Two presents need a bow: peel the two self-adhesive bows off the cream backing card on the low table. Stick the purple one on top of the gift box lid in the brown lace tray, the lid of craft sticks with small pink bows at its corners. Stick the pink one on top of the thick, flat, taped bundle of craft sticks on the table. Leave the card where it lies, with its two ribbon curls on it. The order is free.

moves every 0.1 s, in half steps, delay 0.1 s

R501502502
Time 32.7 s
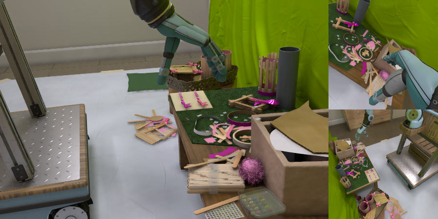C523 R510566445500600500598500520096t515488623i521606624m504606625r487607622l472604602e471422450

Rm500498500
Ri498500500m500481499r500489501l500498501
Ri496500500m500456485r500458494l502476507
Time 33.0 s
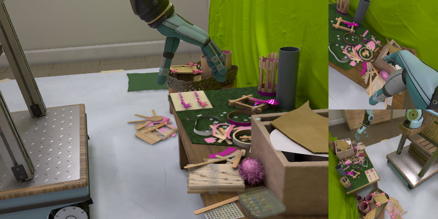C523 R510566445500600500598500520096t515488623i521606624m504605625r487606622l472604602e471422450

Ri495500500m502444462r502436467l506446496
Rm502457456r503448447l507438468
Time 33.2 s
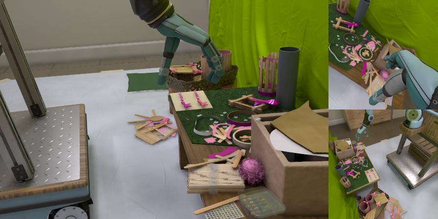C523 R510566445500600500598500520087t515488623i518605624m504574618r487579621l473591608e471422450

Ri498500500m502481467r502476454l504461454
Rr501496475l502487462
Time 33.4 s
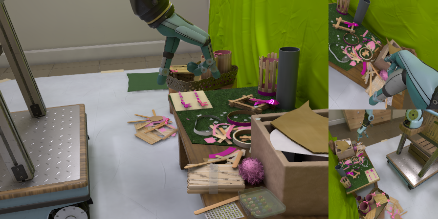C523 R510566445500600500598500520072t515488623i516604624m506545586r490540581l478542588e471422450

Rm500499493r500500493l500501484
Ri499500500m500500496r500500496l501500495
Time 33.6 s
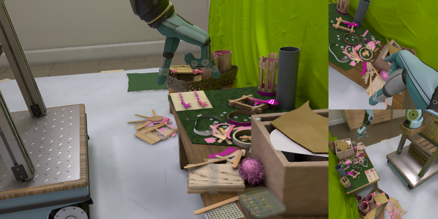C523 R510566445500600500598500520072t515488623i516605624m506544578r490540569l478539563e471422450

R500504506t500503501i499496501l501500497
R500508517t500507501i500493501
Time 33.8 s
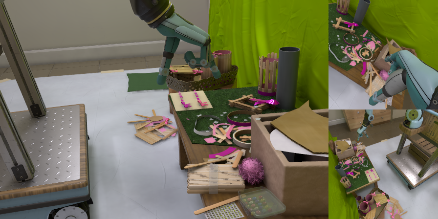C523 R510566445500600500598500520072t515488623i515605624m506544575r490540567l479539561e471422450

R497512533t500510501i500490501l500500499
R496516548499500503500t500511500i500490500
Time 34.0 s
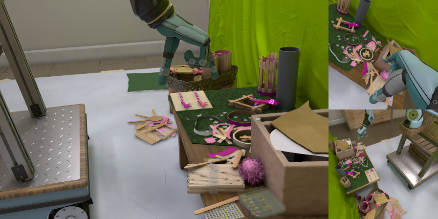C523 R510566446500600500598500520064t515492624i515599625m506544575r490540566l479539560e472422451

R496522565t500510499i500490496
R493526581t500509495i500490491
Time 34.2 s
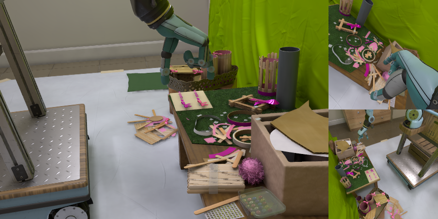C523 R510567451500600500598500520054t515499624i515593625m506544575r490540566l479539560e474422452

R493530592501498502500t500510488i500490486
R492532596t501511484i501490486
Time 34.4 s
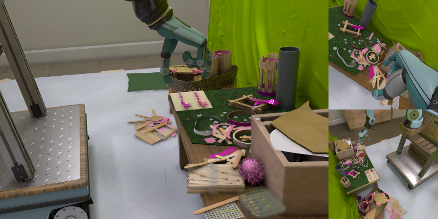C523 R509570458499600500598501520044t515506622i515585619m506544575r490540566l478539560e477423455

R492532596499498503500t500510487i501490491
R492532596t500509492i501490496
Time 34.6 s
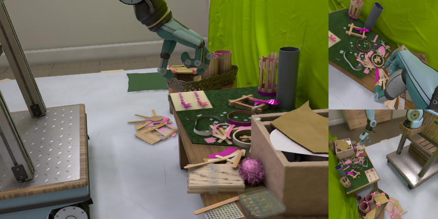C523 R509572466499600500598501521033t516513611i516578610m506544575r490540566l478539560e482425459

R490532597t500510497i501490499
R492532596t501510499i501490500
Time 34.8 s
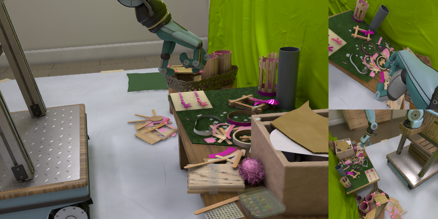C523 R508575474498600500598502521025t516518607i517572608m506544575r490540566l478539560e487428464

R492534596499498503500t502510500i501495500
R492534596t501507500i500495500
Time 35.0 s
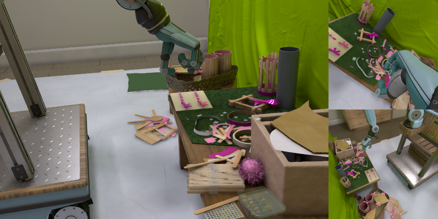C523 R507577482498600500598502521016t516525606i517566608m506544575r490540566l478539560e492431470

R492536596
R492538594t499496499i500497499m500500499
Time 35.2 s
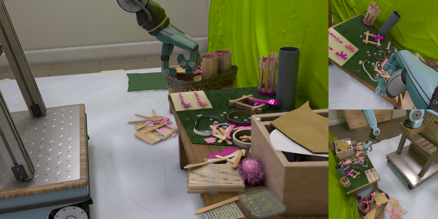C523 R507580490497600499598503521010t517529606i517565608m506544575r490540566l478539560e496434475

R493542594501498502500t500502498i501491497m500500497r500500498l500500498
R493544592t500499500i500499500m501500500r500500501l501500500
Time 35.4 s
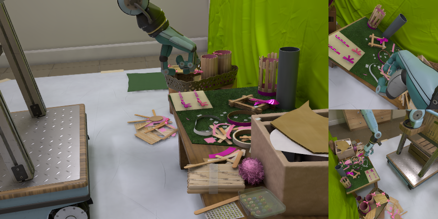C523 R506583498497600499598503522011t517528606i518563607m506544574r490540566l478539560e501438482

R492546590499498503500t501503501i500501501m500500501r500500501
R491550588t501501500i500501500m500500501r500500501
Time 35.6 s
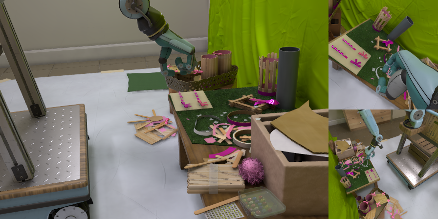C523 R505587506496600499597504522007t517529606i518560607m507543573r490540565l479539559e504442488

R492552579t501501500i500502500m500500501
R495552568501500502500t500501500
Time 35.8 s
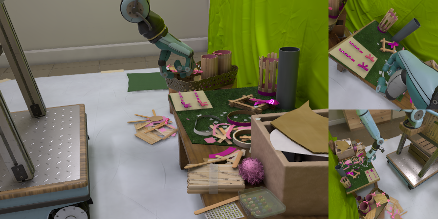C523 R505591514496600499597504523007t518530606i518561607m506544574r490540566l479539560e508447495

R497546550
R498538537
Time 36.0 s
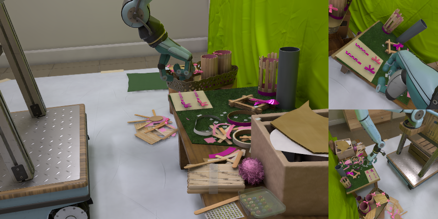C523 R504595519495600499597505522007t518531606i518563607m507543574r490540566l479539560e510452500

R499528522
hold
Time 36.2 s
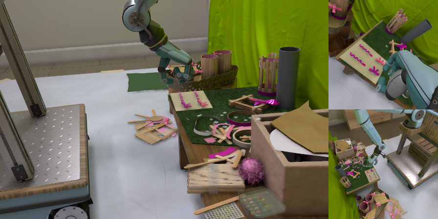C523 R504598522495600499597505522007t518531606i518563607m507543574r490540566l479539560e512456503

hold
hold
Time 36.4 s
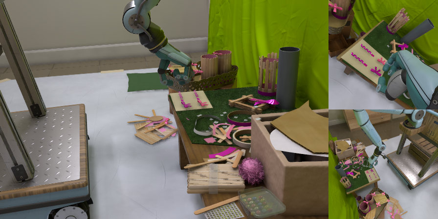C523 R504599523495600499597505522007t518531606i518563607m507543574r490540566l479539560e512458504

hold
R500502500
hold
R500504500
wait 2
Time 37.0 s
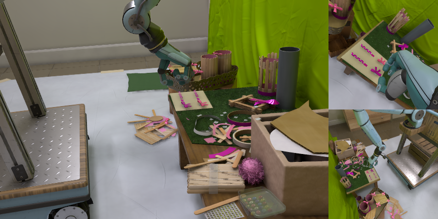C523 R504599523495600499597505522007t518531606i518563607m507543574r490540566l479539560e512458504

hold
R503508503
R506516506
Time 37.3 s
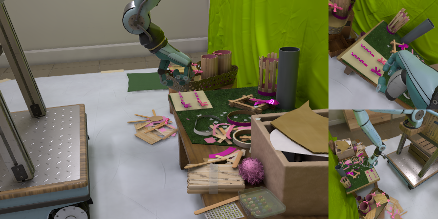C523 R504599523495600499597505522007t518531606i518563607m507543574r490540566l479539560e512458504

R510526511
R512536515
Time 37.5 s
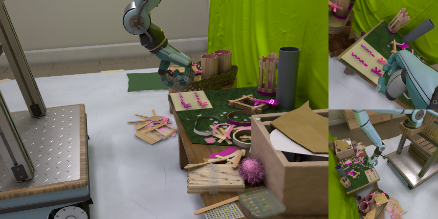C523 R504600523495600499597505522007t518531606i518563607m507543574r490540566l479539560e513459505

R515546518
R518552519
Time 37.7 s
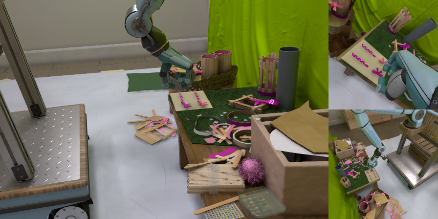C523 R505603524495600499597505522007t518531606i518563607m507543574r490540566l479539560e513462506

R515552518498502501500
R511546513
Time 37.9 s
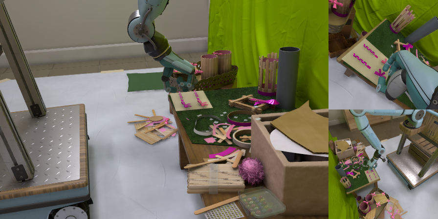C523 R507607526495600499597505523007t518531606i518563607m507543574r490540566l479539560e514465507

R507538508
R503530503
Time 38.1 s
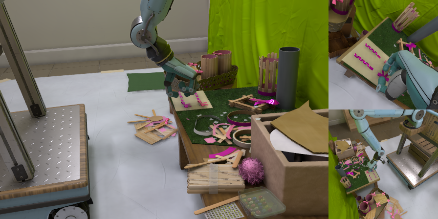C523 R508611527495600499597505522007t518531606i518563607m507543574r490540566l479539560e515469509

R501520502
hold
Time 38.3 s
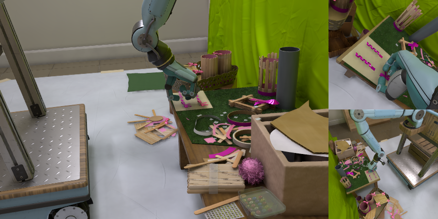C523 R508613528495600499597505522007t518531606i518563607m507543574r490540566l479539560e515472509

hold
hold
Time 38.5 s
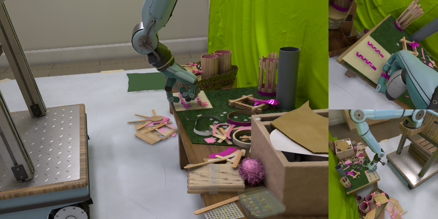C523 R508614528495600498597505522007t518531606i518563607m507543574r490540566l479539560e515473510

hold
R502506499
R504508499
R506510498
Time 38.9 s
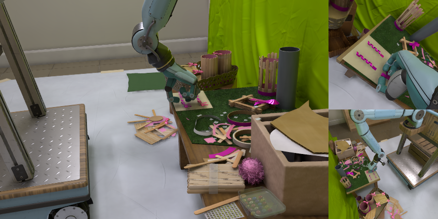C523 R508615528495600498597505522007t518531606i518563607m507543574r490540566l479539560e515473510

R506510498
R505512496
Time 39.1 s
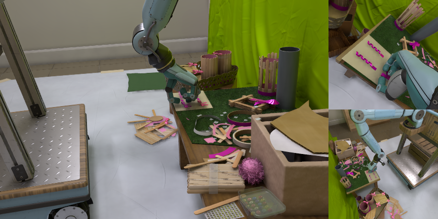C523 R509615528495600498597505522007t518531606i518563607m507543574r490540566l479539560e515473510

R505512496
R505512496
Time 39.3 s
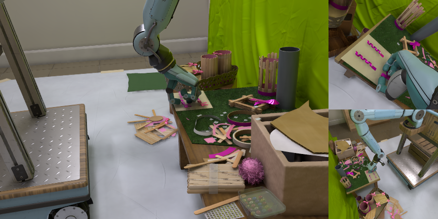C523 R509616527495600498597505522007t518531606i518563607m507543574r490540566l479539560e515474509

R500502500
Ri499501502
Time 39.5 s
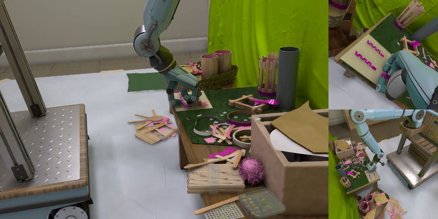C523 R509616527495600499597505522007t518531606i518562606m507543574r490540566l479539560e515475509

Ri499502503
hold
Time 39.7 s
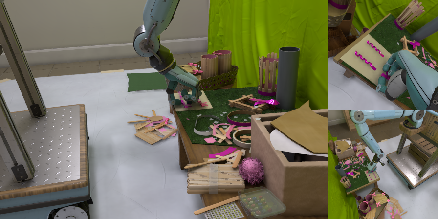C523 R509616527495600498597505522007t518531606i518562607m507543574r490540566l479539560e515474509

hold
hold
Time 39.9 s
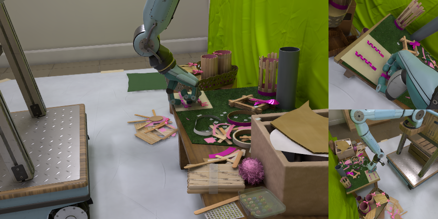C523 R509616527495600498598505522007t518531606i518563608m507543574r490540566l479539560e515474509

Ri500500501
Rt500501500i500499500
R500504500t500503499i500497499m500500497r500500498l500500498
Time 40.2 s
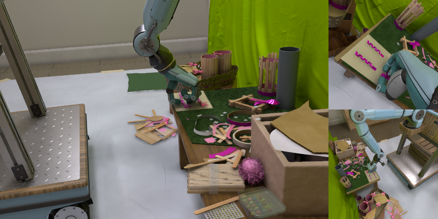C523 R509616527495600499598505522007t518531606i518562608m507543574r490540566l479539560e515474509

Rt500504498i501496498r500500497l500500497
Rm500500497r500500497
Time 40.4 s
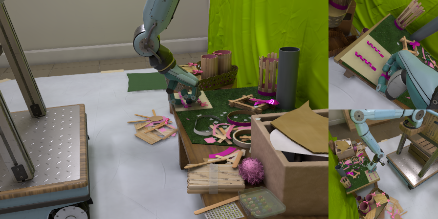C523 R509616527495600498598505522005t518533606i518561607m507544573r490540565l479539559e515474509

Rt500503499m500500497r500500497l501500497
Ri500499500m500500497r500500497
